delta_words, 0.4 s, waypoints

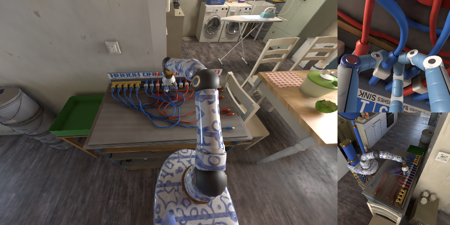R 1 592 687, 1 96 27, -100 2 -3, 12, tips 0 -18 145, 11 8 142, 2 9 140. Base. Head -4 53. Camera 650, 0 80 60, 100 0 0

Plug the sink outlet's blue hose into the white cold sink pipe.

R left 3 away 16 cw 2 open 29t500540468i462476458m528474460 B500500500
